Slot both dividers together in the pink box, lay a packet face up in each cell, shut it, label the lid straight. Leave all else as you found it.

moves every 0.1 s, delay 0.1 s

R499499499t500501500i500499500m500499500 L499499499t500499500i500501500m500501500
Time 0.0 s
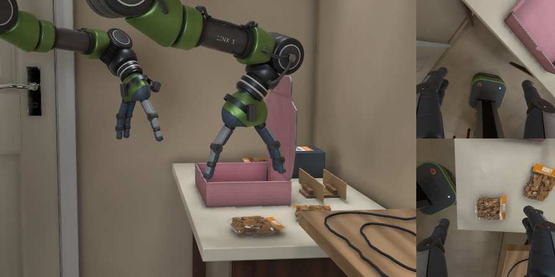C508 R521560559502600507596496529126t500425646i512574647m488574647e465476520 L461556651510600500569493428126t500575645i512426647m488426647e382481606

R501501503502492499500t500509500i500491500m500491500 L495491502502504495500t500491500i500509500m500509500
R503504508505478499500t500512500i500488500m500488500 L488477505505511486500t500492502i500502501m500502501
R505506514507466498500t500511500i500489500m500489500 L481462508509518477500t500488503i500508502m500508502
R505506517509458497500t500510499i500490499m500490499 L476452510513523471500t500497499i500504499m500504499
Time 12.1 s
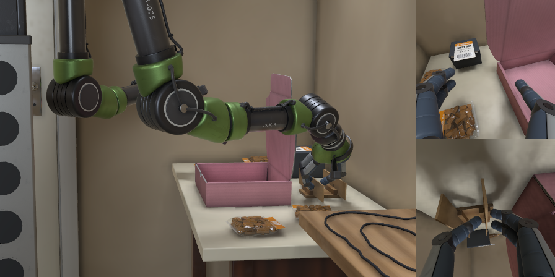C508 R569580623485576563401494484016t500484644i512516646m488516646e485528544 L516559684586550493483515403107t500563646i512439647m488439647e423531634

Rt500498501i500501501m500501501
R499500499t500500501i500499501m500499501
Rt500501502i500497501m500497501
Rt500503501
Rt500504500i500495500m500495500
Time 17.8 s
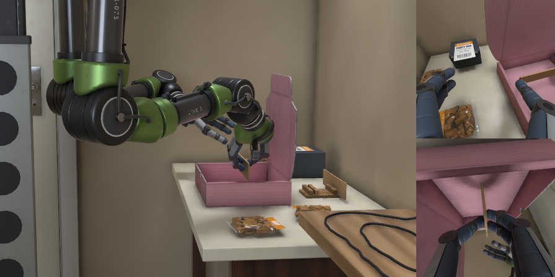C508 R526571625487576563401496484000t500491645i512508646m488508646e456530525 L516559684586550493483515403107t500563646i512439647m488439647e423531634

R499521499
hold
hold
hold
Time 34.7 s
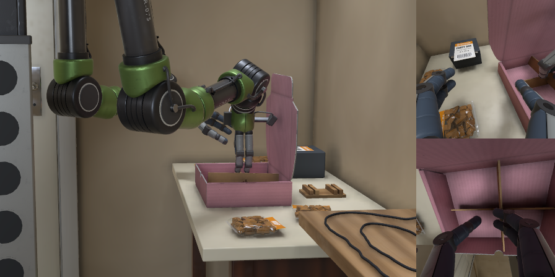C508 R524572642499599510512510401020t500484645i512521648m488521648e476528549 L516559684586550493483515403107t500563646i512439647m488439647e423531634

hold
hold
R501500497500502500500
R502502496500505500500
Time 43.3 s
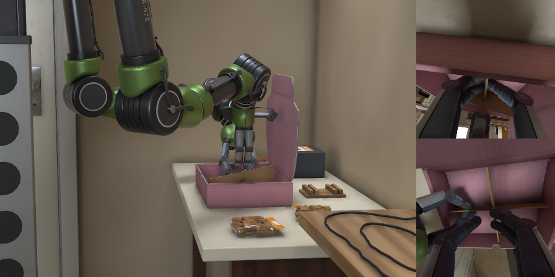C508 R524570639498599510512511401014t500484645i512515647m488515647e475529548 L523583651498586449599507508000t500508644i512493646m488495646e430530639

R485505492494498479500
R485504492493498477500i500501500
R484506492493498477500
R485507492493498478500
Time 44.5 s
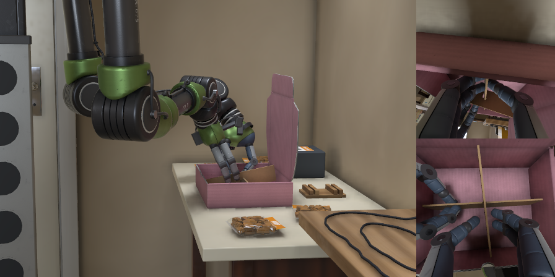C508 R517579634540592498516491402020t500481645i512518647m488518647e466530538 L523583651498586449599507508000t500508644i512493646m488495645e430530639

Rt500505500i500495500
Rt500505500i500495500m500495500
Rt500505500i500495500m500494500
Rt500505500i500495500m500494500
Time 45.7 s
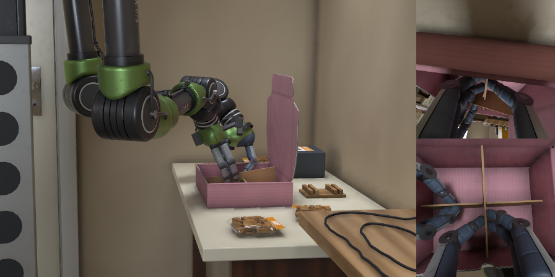C508 R517579634540592498516491402000t500492644i512508646m488506646e466530538 L523583651498586449599507508000t500508644i512493646m488495646e430530639

hold
hold
R500498500500501502500
R501497500500501504500
R502495500499502507500
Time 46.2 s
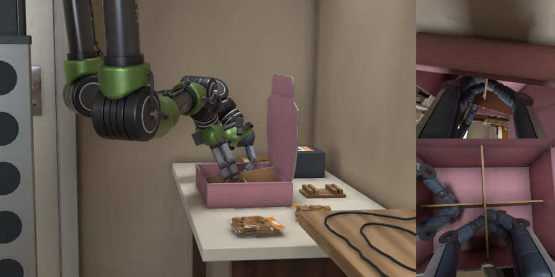C508 R517579634539592498515491402000t500493644i512507646m488506646e466530538 L523583651498586449599507508000t500508644i512493646m488494646e430530639

R502495500499502508500
R502494500499503509500
R502494500500503509500
R502494500500503509500
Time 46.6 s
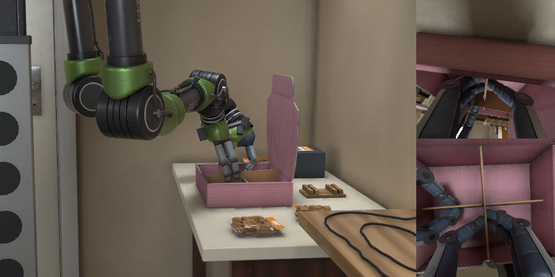C508 R518578634530595496513491401000t500493644i512507646m488506646e467530541 L523582652498586449599507508000t500508644i512493646m488495646e430530639

R502495500500502508500
hold
hold
hold
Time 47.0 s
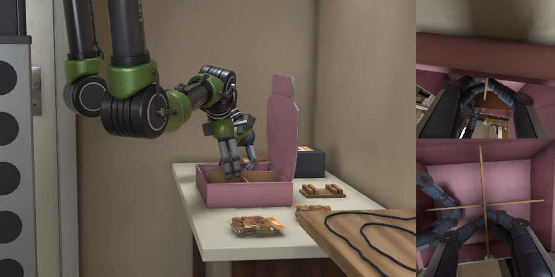C508 R518577635522597495512492401000t500493644i512507646m488506646e469530543 L523582652498586449599507508000t500508644i512493646m488495646e430530639

hold
R499499499501500499500 L498501499501500497500
R499500499501500498500 L498501499502500494500
R498501499501500497500 L498500499502500491500
R498502499500500497500 L498500499502500490500
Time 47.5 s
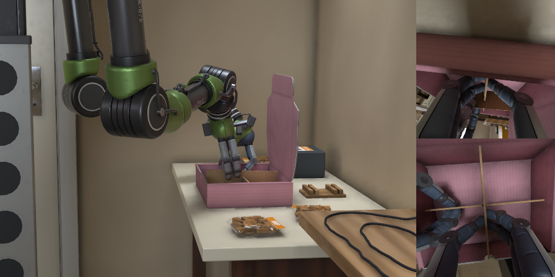C508 R518577635523597496512493401000t500493644i512507646m488506646e469530543 L523582652500586450600504508000t500508644i512494646m488494646e428530638

R498503499500500497500 L498500499501500491500
R499504499 L499500499501499492500
R499504499500500498500
R499503499
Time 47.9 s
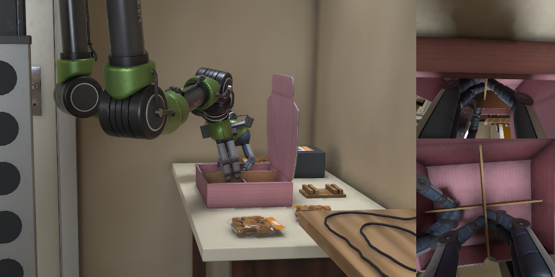C508 R518578635526597496512493401000t500493644i512507646m488506646e468530542 L523583652509587451600494508000t500508644i512494646m488494646e424531636

L499499499500500498500
L499499500500500499500
hold
Rt500520489i500482491m500482490
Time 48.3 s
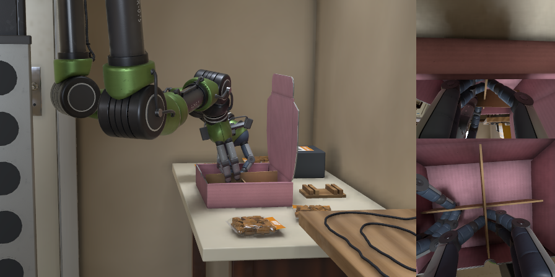C508 R518579635527596496511492401000t500493644i512507646m488506646e468530542 L523583651512586451599491508000t500508644i512494646m488494646e423531636

L500499499
hold
L500499499
hold
R499501500 L500499499
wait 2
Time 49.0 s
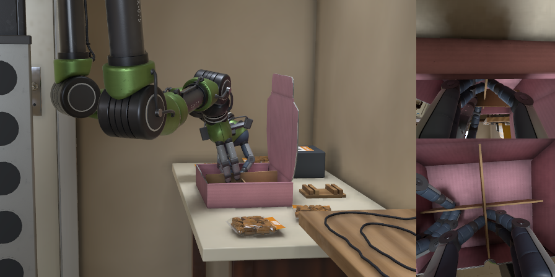C508 R518579635527596496511492401000t500493644i512507646m488506646e468530542 L523583652512586451599491508000t500508644i512494646m488494646e423531636

hold
Rt500515492i500487493m500486493
Rt500505498i500495498m500495498
Rt500499500i500501500m500501500
Rt500498500i500502500m500502500
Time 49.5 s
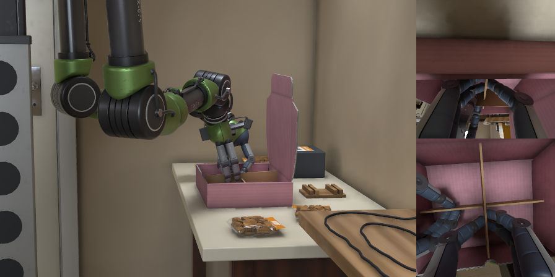C508 R518579635527596496511492401000t500492644i512508646m488507647e468530542 L523583652512586451599491508000t500508644i512494646m488494646e423531636

Rt500497500i500503500m500503500
Rt500496500i500504500m500504500
Rt500494500i500505500m500506499
Rt500496501m500505500 Lt500481490
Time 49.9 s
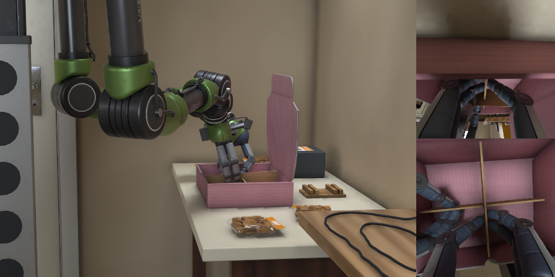C508 R518579635527596496511492401008t500487644i512512646m488512646e468530542 L523583651512586451599491508000t500508644i512494646m488494646e423531636

Rt500497501
hold
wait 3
R499493499 L500499499500500501500
R499487499 L500499499500500502500
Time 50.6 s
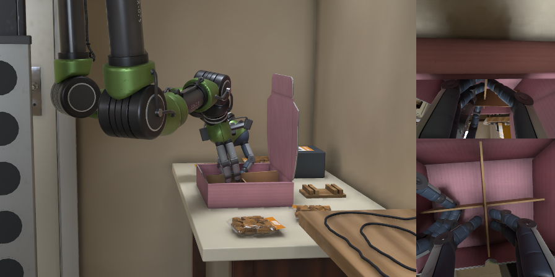C508 R518579635527596496511492401013t500484645i512515646m488515647e468530542 L523583651512586451599491508000t500508644i512494646m488494646e423531636

R499482499 L501499499500500503500
R500481500501500501500 L501500500500500503500
R503484502502500504500 L500500500500500503500
R507488503504500508500 L500500499499500503500
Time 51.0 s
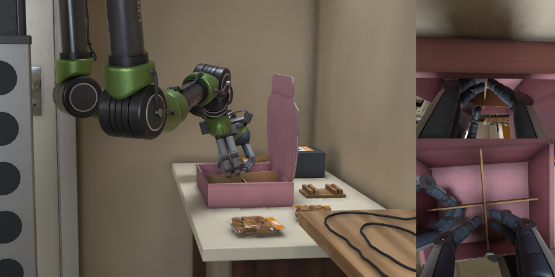C508 R518574635526596496512493401013t500484645i512515646m488515647e468530542 L523582651509587451599494508000t500508644i512494646m488494646e424531636

R511493506507500512500 L500499499
R514497507508501515500 L500499499500500502500
R515500508509501517500
R514500507509501517500
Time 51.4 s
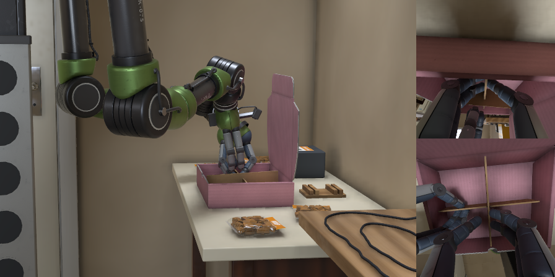C508 R521572637515599502512500401013t500484645i512515646m488515647e471530545 L523583651507587450600497508000t500508644i512494646m488494646e426531637

R510500505507500512500
hold
hold
hold
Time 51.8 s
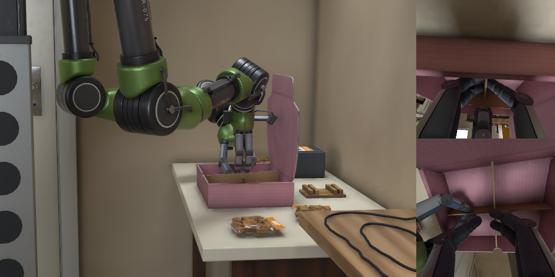C508 R525572639500599511510511401013t500484645i512515646m488515647e475529547 L523583651506587451600498508000t500508644i512494646m488494646e426531637

hold
R501501498
R502502498500501501500
R502505498
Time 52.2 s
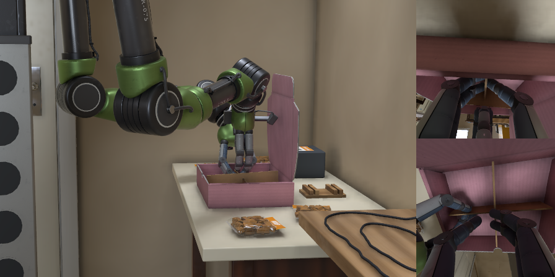C508 R525572639499599511510511401013t500484645i512515646m488515647e475529547 L523583651506587451600498508000t500508644i512494646m488494646e426531637

R501508499
R500510499
R500512499i500501501
R499513499
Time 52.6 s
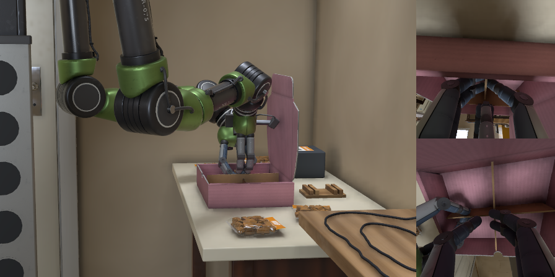C508 R525574639499599511509511401012t500484645i512514646m488514646e475529547 L523583651506587451600498508000t500508644i512494646m488494646e426531637

R499513499
R499510499
R499506499i500504502m500502501
R499499498t500499500
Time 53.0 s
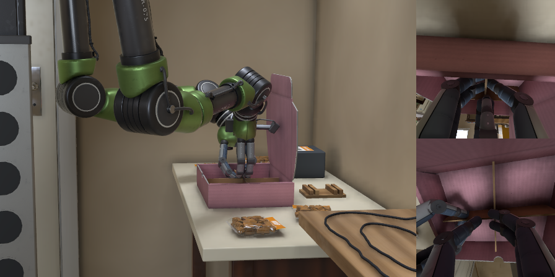C508 R525577639499599511510511401011t500485645i512513646m488513646e475529547 L523583651506587451600498508000t500508644i512493646m488494646e426531637

R499492498m500503502
R499486499i500505502m500504502
R499482499m500502501
R499485499i500500499m500500499
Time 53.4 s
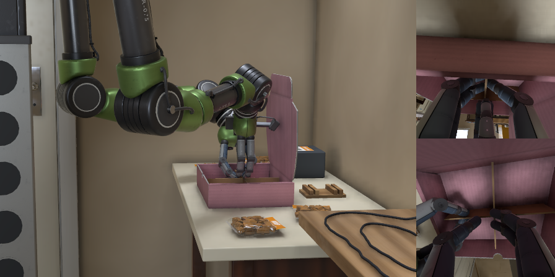C508 R525575639498599511509511401015t500484645i512516648m488516647e475529547 L523583651506587451600498508000t500508644i512494646m488494646e426531637

Ri500498499m500499499
hold
hold
hold
R498494483498505497500t500491500i500509500m500509500 Lt500490496i500510496m500509496
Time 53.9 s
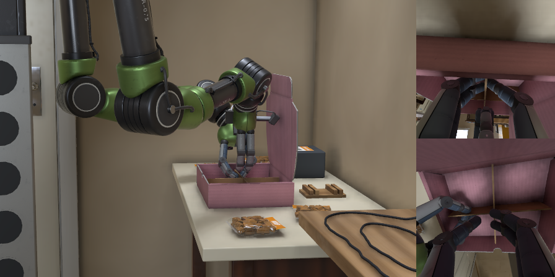C508 R525572639499599511510511401014t500484645i512515647m488515646e475529548 L523582651506587451600498508000t500508644i512494646m488494646e426531637

R497488465496511495500t500483500i500517500m500517500 Lt500499500i500501500m500501500
R498483448495516493500t500476500i500524500m500524500 Lt500501500i500499500m500499500
R500481440496518492500t500474500i500527500m500527500 L499497499t500503500i500497500m500497500
R505483437497519491500t500473500i500528500m500528500 L499488499t500503499i500497499m500496499
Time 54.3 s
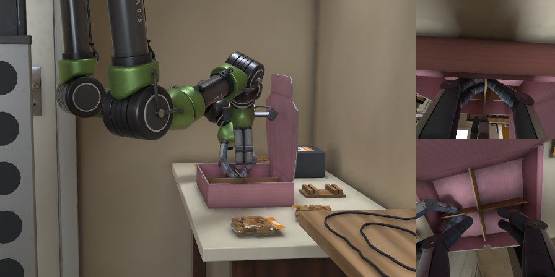C508 R525568627505600507498507400052t500465646i512533647m488533647e470530541 L523582651506587451600498508001t500510645i512492646m488493646e426531637

R510487436498518491500t500476500i500525500m500525500 L500476499t500507500i500493500m500492500
R516492437500516491500i500516499 L500466500i500493500m500492500
R521496438501513492500 L500462502501501499500t500505501m500494501
R525500439501509493500 L501465515503502499500t500511501i500488501m500488501
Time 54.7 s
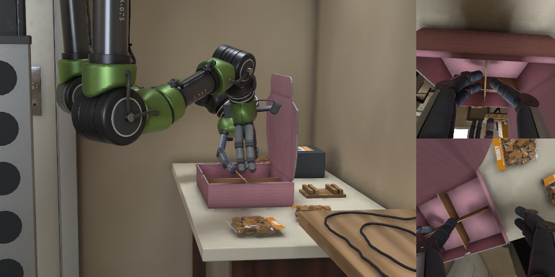C508 R529564606516599503478507403105t500438646i512560647m488561647e459530528 L523575651506587451600497508014t500516644i512485646m488485646e426531637

R528502440501505495500 L502470531507504498500t500518501i500481501m500482501
R531504442501501496500 L504478548511506497500t500524500i500475500m500475500
R535506446500497496500 L505484558513507497500t500527500i500473500m500473500
R542510455497492496500 L506488564515506498500t500528500i500472500m500472500
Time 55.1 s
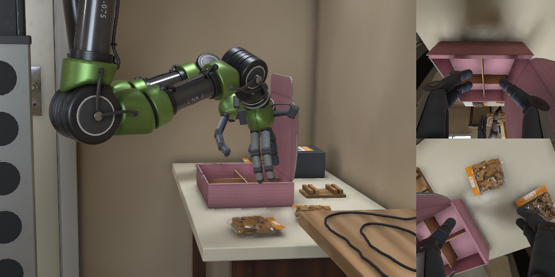C508 R540565584522597505474510404108t500437646i512562647m488562647e448529525 L525565665507591460600494502063t500541646i512461647m488461647e432530641

R547513467494487497500 L507491566516505500500t500522500i500477500m500477500
R549515486491484498500 L508495566517504502500i500486499m500486499
R544514502491484499500 L510498566518502504500
R530509508493489499500 L512502565520500505500
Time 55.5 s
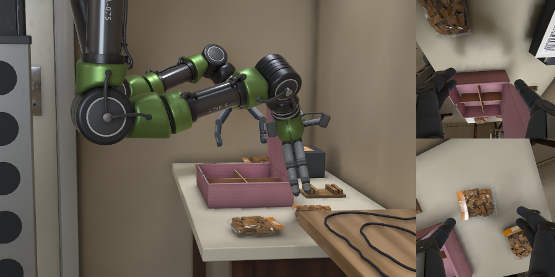C508 R554569576524597501488504401108t500437646i512562647m488562647e456530530 L527563685505597474600494496105t500562646i512439647m488440647e439529647

L515504564521497506500
L518506563521496505500
L520508562521495504500
L523511561520496502500
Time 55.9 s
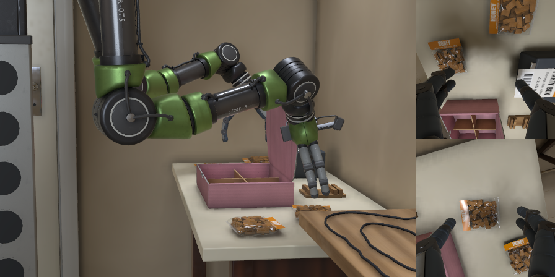C508 R560571578524597499495500400108t500437646i512562647m488562647e464531533 L533565707499600497600501498107t500563646i512438647m488438647e448525655

R499500500 L524513559519497500500
L523514555518499499500
L519513548515501498500
L512509532511501498500
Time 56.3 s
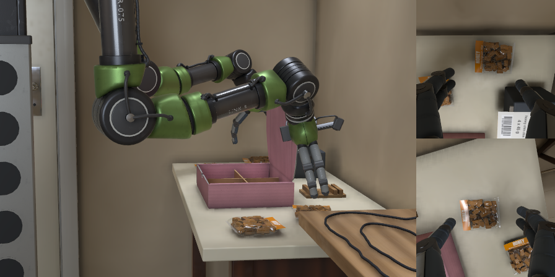C508 R560571578524597499495500400108t500437646i512562647m488562647e464531533 L541569727498598518600502502107t500563646i512438647m488438647e456521662

L505504516
hold
hold
hold
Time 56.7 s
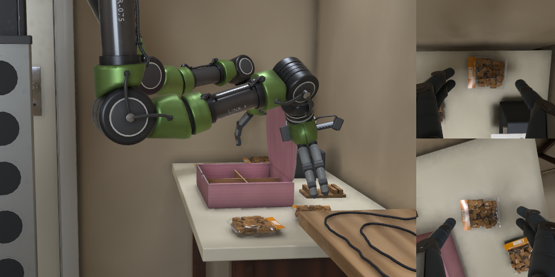C508 R560571578525597499495500400108t500437646i512562647m488562647e464531533 L543571734500597525600500501107t500563646i512438647m488438647e459519665

hold
R500511505 L501511501500498499500
R501522510 L503522503499496499500
R501530512 L503530503499495500500
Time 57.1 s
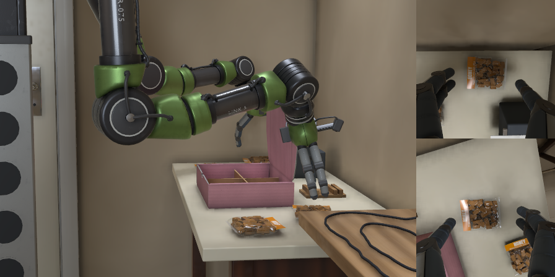C508 R560573579524597499495500400108t500437646i512562647m488562647e464531533 L544573734500597525600500502107t500563646i512438647m488438647e459519665

R501531510 L502530503
R500529506 L501528501500498500500
R500526503 L500524500
R499517500 L499516499
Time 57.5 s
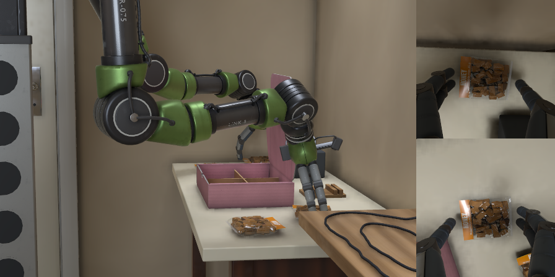C508 R560583582524597498495499400108t500437646i512562647m488562647e465531534 L545583735499597524600500506107t500563646i512438647m488438647e461517666

L499508499
hold
Rt500503500i500496500m500497500 Lt500496500i500504500m500504500
Rt500511500i500488500m500489500 Lt500488500i500512500m500512500
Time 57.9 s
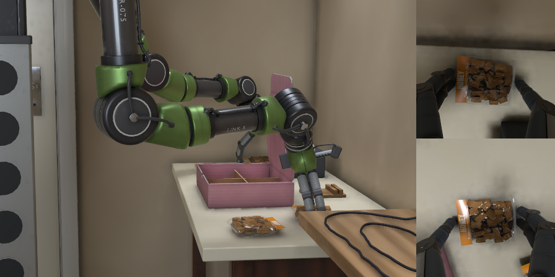C508 R560587582524597499495500400108t500437646i512562647m488562647e465531534 L545586735499597524600500506107t500562646i512438647m488438647e462517667

Ri500488500 Li500512500m500512500
Rt500511500i500488500m500489500 Lt500489500i500512500m500512500
Rt500511500i500488500m500489500 Lt500489500i500512500m500512500
Rt500511500i500488500m500489500 Lt500488500i500512500m500513500
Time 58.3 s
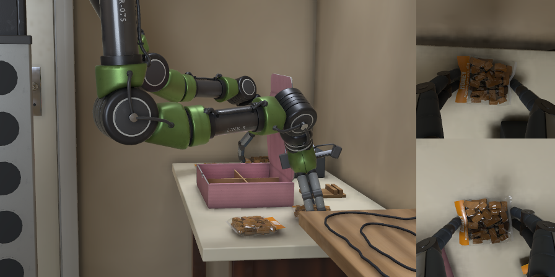C508 R560587582524597499495500400084t500449646i512549646m488551647e465531534 L545586735499597524600500506083t500551646i512451647m488450646e462517667

Rt500511500i500488500m500489500 Lt500488500i500512500m500513500
Rt500511500i500488500m500489500 Lt500488500i500512500m500512500
Rt500512500i500489500m500488500 Lt500497500i500502500m500503500
Rt500506500i500495500m500489500 Lt500496499i500503500m500503500
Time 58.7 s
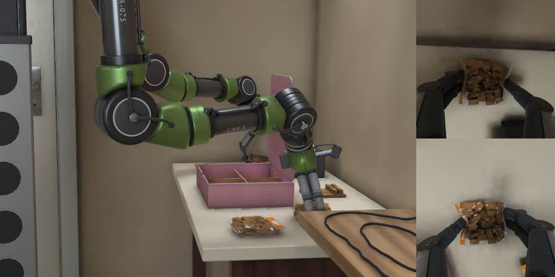C508 R560586582524597498495500400061t500460646i512537647m488540647e465531534 L545586735499597524600500506059t500538646i512463647m488462646e462517667

Rt500505500i500495500m500495500 Lt500496499i500503500m500504500
Rt500505500m500494500
Rt500505499m500497499
Rt500505499i500497499m500496499
Rt500505499i500496499m500496499 Lt500497500i500503500m500504500
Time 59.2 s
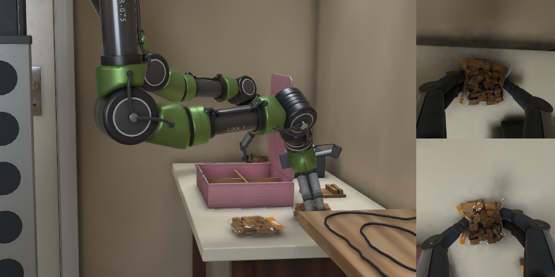C508 R560586582524597498495500400051t500466646i512533647m488534647e465531534 L545586735499597524600500506055t500536645i512464647m488463646e462517667

hold
hold
Ri500497500m500497500 Lt500497500m500504500
R500498499 L499498499i500503500
R500488499t500503499i500497500 L499489499
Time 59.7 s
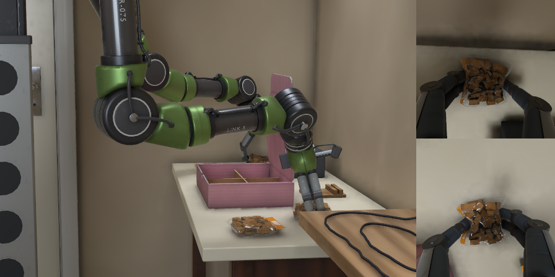C508 R560587582524597499495500400046t500469645i512531646m488532646e465531534 L545586735499597524600500506053t500535645i512466647m488464647e462517667

R500477498m500497500 L499477500t500497500m500504500
R500466495 L500465500i500503499
R500461492t500502500m500498500 L499460500t500496499i500503499
R500460490t500501500 L499459499i500504499m500503499
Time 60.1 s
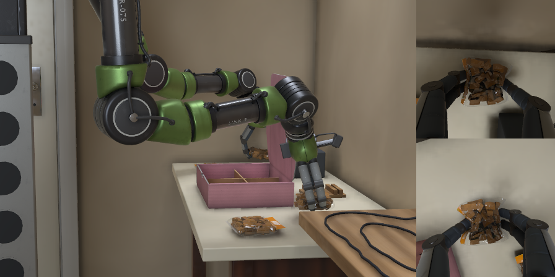C508 R561579582525597499495500400044t500470645i512530646m488531647e465531534 L545579735499597524600500506050t500534646i512467647m488467647e461518666

R500464490i500499500 L499463499
R500475493t500501500m500499500 L499474499t500497500
R500487496 Lm500502500
hold
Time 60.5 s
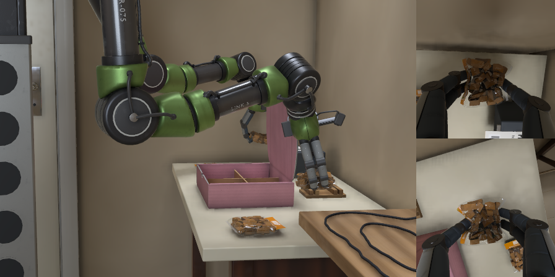C508 R561568579525597499495500400044t500469645i512530647m488531647e466531534 L545568735499597524600500506046t500532645i512468646m488469646e460518666

Rt500501500 L500498500i500503500
Lt500497500m500502500
hold
Rt500501500 Lm500502500
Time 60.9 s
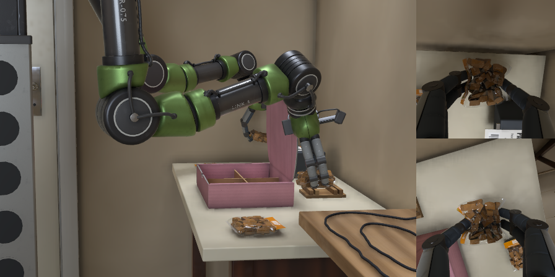C508 R561568579525597499495500400045t500469645i512530647m488531647e466531534 L545568735499597524600500506045t500531645i512469646m488469646e461518666

Ri500499500 Li500503500m500502500
Rm500499500 Li500502500
hold
Lm500501500
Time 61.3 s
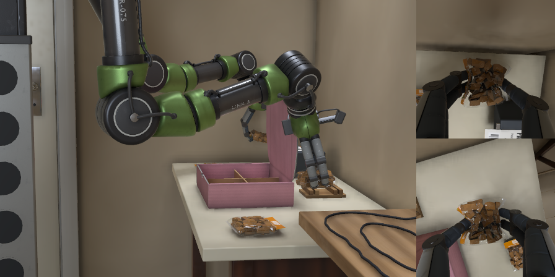C508 R561568579524597499495500400045t500468646i512530647m488531647e466531534 L545568735499597524600500506044t500531646i512470647m488470646e461518666

Rt500501500 Lt500499500
Li500501500
hold
hold
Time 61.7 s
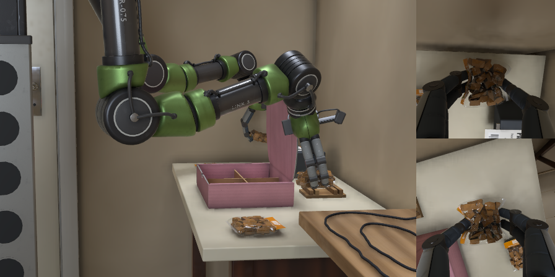C508 R561568579524597499495500400046t500468646i512530647m488531647e466531534 L545568735499597524600500506044t500531646i512470647m488470646e461518666

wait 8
Lm500500501
hold
hold
Lm500501500
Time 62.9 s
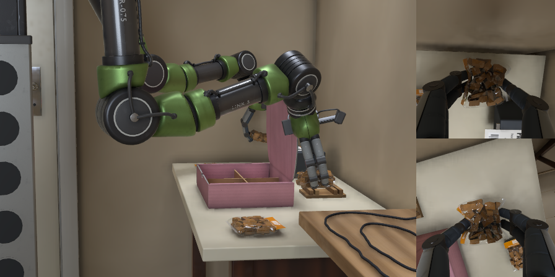C508 R561568579524597499495500400046t500468646i512530647m488531647e466531534 L545568735499597524600500506045t500531646i512470647m488469647e461518666

Lm500501499
hold
hold
hold
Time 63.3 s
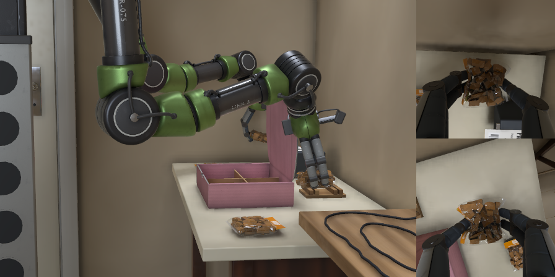C508 R561568579524597499495500400046t500468646i512530647m488531647e466531534 L545568735499597524600500506045t500531646i512470647m488469647e461518666

hold
hold
hold
hold
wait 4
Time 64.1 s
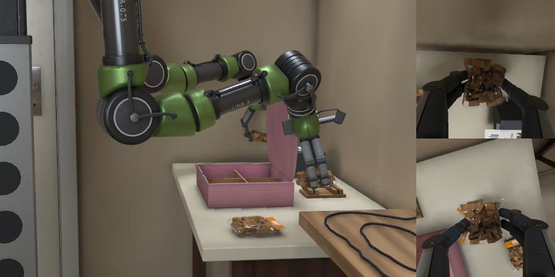C508 R561568579524597499495500400046t500468646i512530647m488531647e466531534 L545568735499597524600500506045t500531646i512470647m488469646e461518666

hold
hold
hold
hold
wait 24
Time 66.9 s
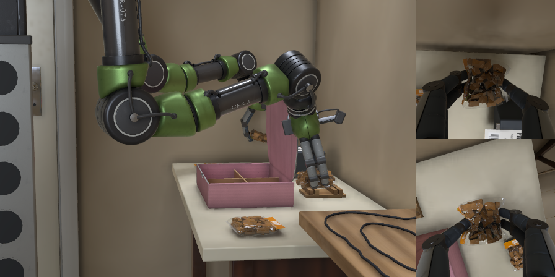C508 R561568579524597499495500400046t500468646i512530647m488531647e466531534 L545568735499597524600500506045t500531646i512470647m488469646e461518666

hold
hold
hold
hold
hold
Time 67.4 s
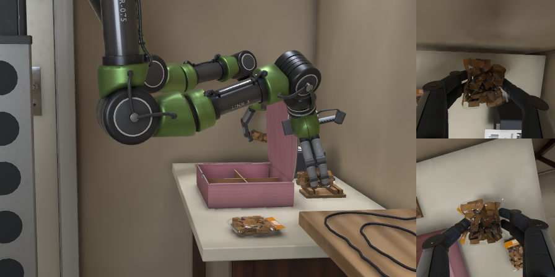C508 R561568579524597499495500400046t500468646i512530647m488531647e466531534 L545568735499597524600500506045t500531646i512470647m488469646e461518666

hold
hold
hold
R485499497498499498500 L491495485499509499500
